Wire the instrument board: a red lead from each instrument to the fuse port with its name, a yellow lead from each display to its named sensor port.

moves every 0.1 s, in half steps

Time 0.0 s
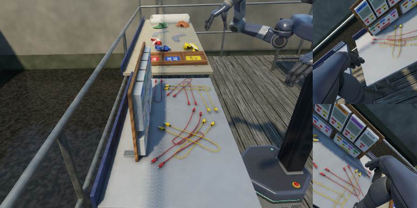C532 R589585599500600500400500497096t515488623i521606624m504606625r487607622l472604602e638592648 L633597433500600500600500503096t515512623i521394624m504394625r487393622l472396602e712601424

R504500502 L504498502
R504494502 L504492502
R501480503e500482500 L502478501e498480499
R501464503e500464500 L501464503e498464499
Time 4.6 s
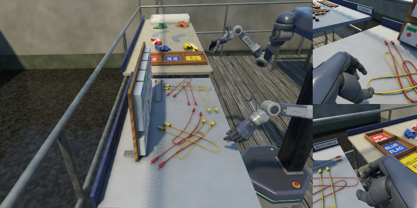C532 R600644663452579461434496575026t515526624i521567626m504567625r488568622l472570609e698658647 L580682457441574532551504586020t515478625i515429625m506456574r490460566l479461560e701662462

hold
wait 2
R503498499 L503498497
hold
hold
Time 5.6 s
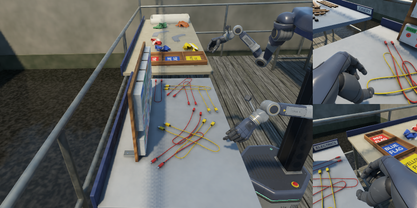C532 R599642665451579462434496575026t515526624i521567626m504567625r488568622l472570609e696658648 L578682458441574532552504586020t515478625i515429625m506456574r490460566l479461560e700662462

B530479494
B539473493
L495502507 B545468491
B549465490
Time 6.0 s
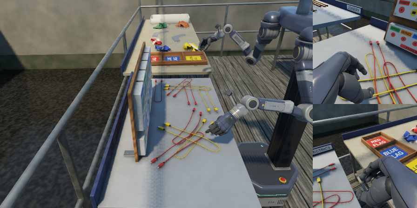C532 R583643680451579463436496577026t515526624i521567626m504567625r488568622l472570609e682658659 L557682474442575534554504584020t515478625i515429625m506456574r490460566l479461560e682662474

B551464490
B550465491
B546467491
B541471492
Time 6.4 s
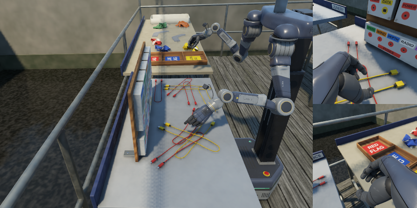C532 R564644699450579464438496578026t515526624i521567626m504567625r488568622l472570609e663658675 L533682494444575535556504583020t515478625i515429625m506456574r490460566l479461560e658663490

B533476493
B524483495
B514490497
hold
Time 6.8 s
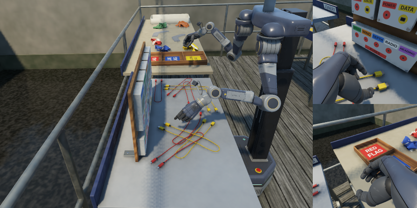C532 R557644707450579465439497579026t515526624i521567626m504567625r488568622l472570609e654658683 L523682503444575536557504582020t515478625i515429625m506456574r490460566l479461560e645663499

hold
hold
hold
hold
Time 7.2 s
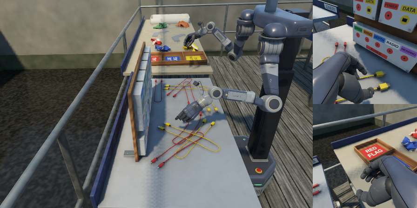C532 R558643706449579465439496579026t515526624i521567626m504567625r488568622l472570609e654658683 L524682502444574536557504582020t515478625i515429625m506456574r490460566l479461560e645663498

hold
hold
hold
L491522505
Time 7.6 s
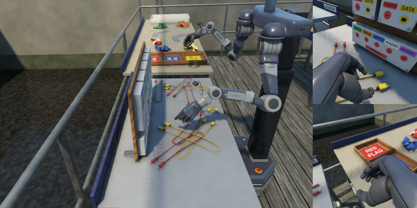C532 R557643706449579465439496579026t515526624i521567626m504567625r488568622l472570609e654658683 L524682502444574536557504582020t515478625i515429625m506456574r490460566l479461560e645663498

L479544513
R500500500 L478546517
L485536511502498501500
L493520506
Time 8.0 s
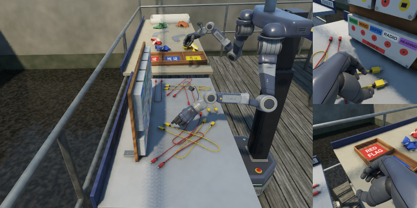C532 R557644707450579465439496579026t515526624i521567626m504567625r488568622l472570609e654658683 L519692505444574536557503582020t515478625i515429625m506456574r490460566l479461560e642664501

hold
hold
hold
L480510511500502500500
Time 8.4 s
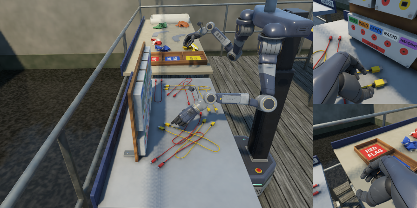C532 R557643707449579465439496579026t515526624i521567626m504567625r488568622l472570609e654658683 L519692505443574536557503582020t515478625i515429625m506456574r490460566l479461560e641664502

L461522520e458490486
L463532521498504499500
L477536514
L490534509
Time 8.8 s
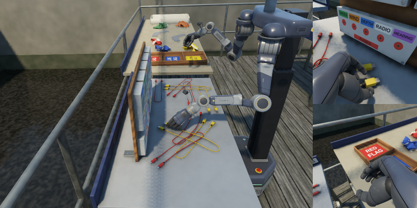C532 R557643706450579465439496579026t515526624i521567626m504567625r488568622l472570609e654658683 L511699509445575537559503581020t515478625i515429625m506456574r490460566l479461560e634663501

L498526506
L501512503
hold
L501504498
Lt498500500
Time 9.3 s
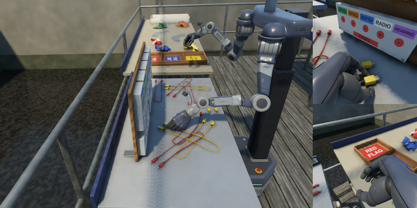C532 R558643707449579465439496579026t515526624i521567626m504567625r488568622l472570609e654658683 L511702510444574537558503581020t517477625i515429625m506456574r490460566l479461560e633663502

Lt498495500i500504500
Li500505500
Lt498494500i500505500
Lt498494500i500505500
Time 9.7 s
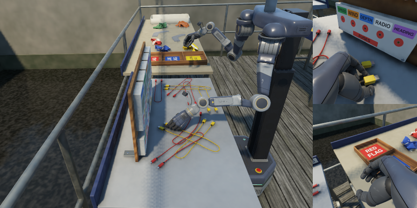C532 R557643707449579465439496579026t515526624i521567626m504567625r488568622l472570609e654658683 L511702510444574537559503581014t517474625i515434625m506457574r490460566l479461560e633663502

Lt498494500i500505500
Lt497494499i500505500
Lt497493499i500505500
Lt497494499i500506500
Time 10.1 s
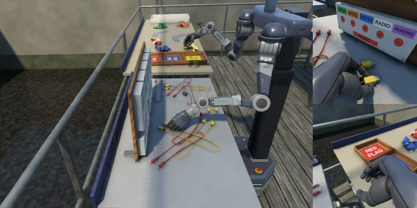C532 R557643707449579465439496579026t515526624i521567626m504567625r488568622l472570609e654658683 L511702510444574537558503581006t518469625i515439626m506457574r490460566l479461560e633663502

Lt497499499i500502499
Lt499490497i502510496m500500499r500500499l500500499
Lt500480493i504519492m500500497r500500497l501500497
Lt501473490i505524490
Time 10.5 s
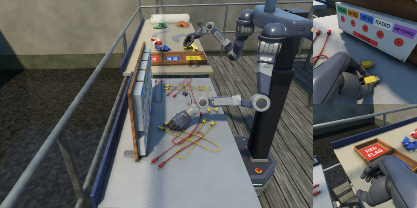C532 R557643707449579465439496579026t515526624i521567626m504567625r488568622l472570609e654658683 L511702510444574537558503581004t518468624i517442625m506456572r490460564l479461558e633663502

L503498499m500500497r500500497l501499497
L501478498m500500497r500500497l501500497
L502452501500498500500t500479492i504521491m500500497l500500498
L505426509500494500500t500486495i503514495m500500497r500500497l500500498e493492491
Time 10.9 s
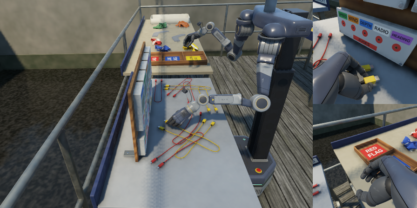C532 R557643706450579465439496579026t515526624i521567626m504567625r488568622l472570609e654658683 L511695510444575536557503582004t517467624i516441625m507456569r490460561l479461555e633663501

L506410522500488500500t500489496i502511496m500500497l500500498e485494496
L508408543500480500500t500488496i502512496m500500497r500499497l500499498e469498506
L509418560500472500500t500485495i502514495m500500497l500499498e455498518
L510448574498466499500t501482494i503517493m500500497e444496528
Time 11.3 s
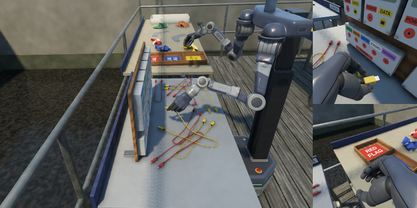C532 R557643707449579465439496579026t515526624i521567626m504567625r488568622l472570609e654658683 L512677520439575526543503590004t517468624i516441625m507456565r490459557l479460552e627662503

L511478581498464499500t501480493i503519492r499499499l500499499e437494536
L512498584500464500500t502477492i504522491m500499498l500499499e433492541
L511506581500464500500t502475490i504523489r500499499e428486547
L505514576500464500500r500499499e424480555
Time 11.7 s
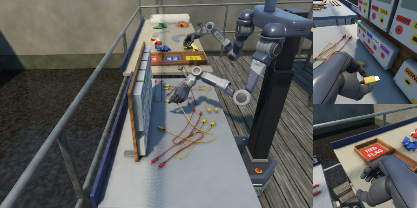C532 R557643707450579465439496579026t515526624i521567626m504567625r488568622l472570609e654658683 L514677537434575508517503599004t517467624i517441625m507455563r490458556l478458551e613661511

L491522568500466500500t502479492i504520491
L461526546500476500500t502486496i500514495r500499499
L435526524501488498500t502490497i498511496
L437520510t503488497i499513496
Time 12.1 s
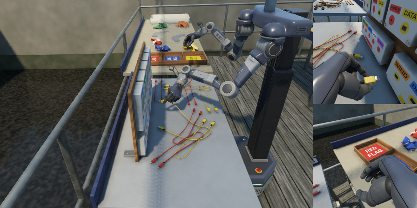C532 R557644707450579465439496579026t515526624i521567626m504567625r488568622l472570609e654658683 L504682546434575498501504600005t517468624i516441625m507455563r490457556l478458551e598654523

L454514502t503485495i502515494
L477506499t503482494i503517493
Lt502480493i503519492
Lt501482494i503517494
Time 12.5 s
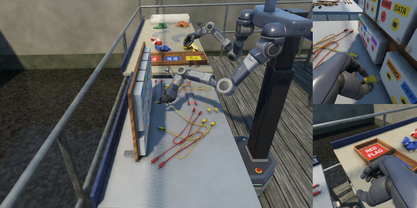C532 R557643707449579465439496579026t515526624i521567626m504567625r488568622l472570609e654658683 L499684546434575498501503600004t518467624i516441625m507455563r490457556l478458551e594651526

Lt500489497i501510497
L499500497500502500500
L480502496500508500500i502511496
L465504496498514499500
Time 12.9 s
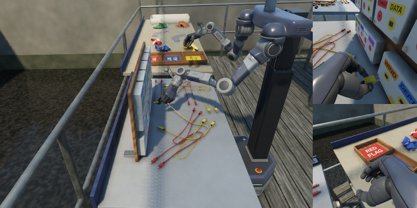C532 R557643707449579465439496579026t515526624i521567626m504567625r488568622l472570609e654658683 L496684546435576501505504600005t518468624i516441625m507455563r490457556l478458551e593650526

L468502497
L481500498500504500500t501486495i502514495
L487498499t501489497i502511497
L489498500
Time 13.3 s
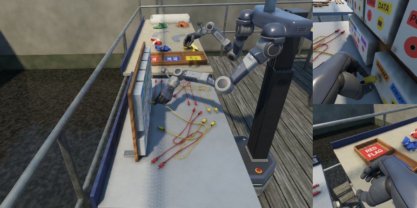C532 R557643707449579465439496579026t515526624i521567626m504567625r488568622l472570609e654658683 L491685546435576502509504600005t518467624i516440626m507455563r490457556l478458551e591648527

L494498499
hold
Lt501487496i502515495
Lt501484495i502517494
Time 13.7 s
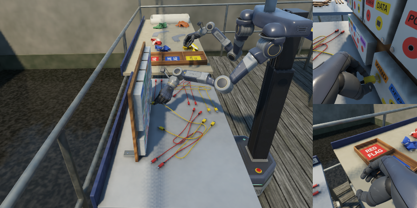C532 R557643707449579465439496579026t515526624i521567626m504567625r488568622l472570609e654658683 L491685546435576502508504600004t518467624i516440626m507455563r490457556l478458551e590648528

Lt502479492i503522490
L497500501500496504500t504468485i507532483m500500501r500500501
L495500502501494507500t505462480i509537478
L492498503502496505500r499499500
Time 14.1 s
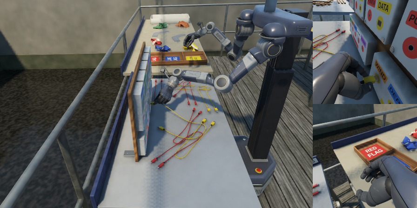C532 R558643707449579465439496579026t515526624i521567626m504567625r488568622l472570609e654658683 L490685546433574501505504600003t518466624i516441625m507455563r490457556l478458551e590647529

L489498504
L488498503m500500499
L488498503
L485496504
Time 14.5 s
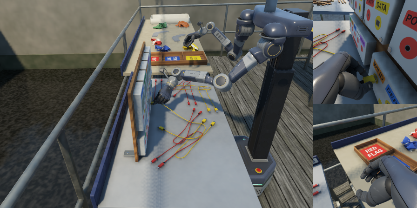C532 R558643707449579465439496579026t515526624i521567626m504567625r488568622l472570609e654658683 L489685547433574500505504600002t517465624i516440625m507455563r489457556l478458551e589646530

L482496506
L482496507501502503500
L482496507
L483496508
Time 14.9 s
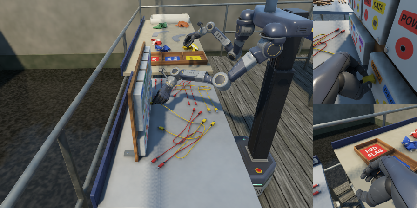C532 R558643706449579465439496579026t515526624i521567626m504567625r488568622l472570609e654658683 L488685547433574500504504600002t516464623i515439626m507455562r489457556l478458551e588645532

L481496509t504465481i508539477
hold
L482496507
hold
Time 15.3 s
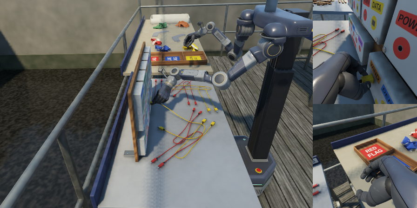C532 R558643707449579465439496579026t515526624i521567626m504567625r488568622l472570609e654658683 L487685547433574500504504600001t514462622i515437626m507455562r489457556l478458551e587644533

hold
L493498501t504474488i506533485e497496492
L501498498t502491497i502512497
L501498498t500501500i500499500
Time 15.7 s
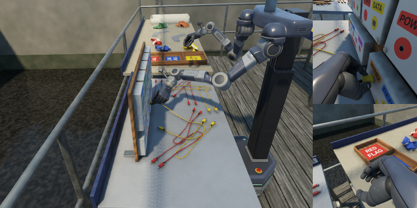C532 R557643707449579465439496579026t515526624i521567626m504567625r488568622l472570609e654658683 L487685547432574501505503600002t514463623i515437626m507455562r489457556l478458551e587644531

L501492498t500502500i500498500
L507476499t500503500i500497500
L520460498t500503500i500497500
L548452494t501508501i500495499m500501505r500502503l500500503
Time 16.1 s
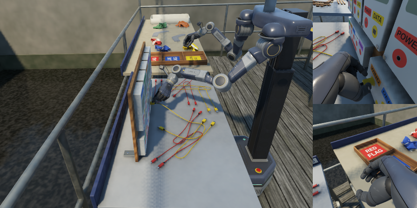C532 R557644707450579465439496579026t515526624i521567626m504567625r488568622l472570609e654658683 L490679548432574501506503600008t514467623i515433626m507455563r489457556l478458551e588645529

L568454488500502500500t501508501i500497499m500501506r500501503l500501503
L569470462500510500500m500500506r500502506l501502506
L560488432500520500500t500503501i500501500m499500506r500501503l501501503e572544424
L541500409500528500500t500502501m500500502r500500502l500500503e587540420
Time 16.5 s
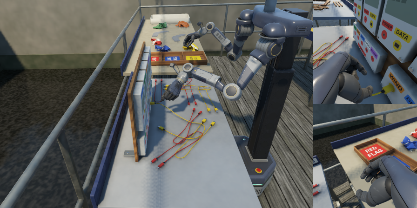C532 R557644707449579465439496579026t515526624i521567626m504567625r488568622l472570609e654658683 L504673538433574508516503599016t514474624i515430625m506456571r490459562l478460556e600654516

L527508401500532500500m500500502r500500502l500500502e592534433
L522510398500532500500m500500502e591526445
L520508398500530500500r500500502e585520454
L519504395500530500500m500500502r500500502l501500501e576510461
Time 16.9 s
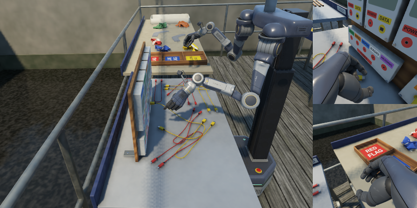C532 R557643707449579465439496579026t515526624i521567626m504567625r488568622l472570609e654658683 L508675516437574524539503592017t514475625i515431625m506457573r490459564l478460558e620660503

L520508398500530500500m500500502e565500460
L518520401498532499500e557490457
L516536407498532499500r500501501l500501501e546482454
L507552433500526500500e527480462
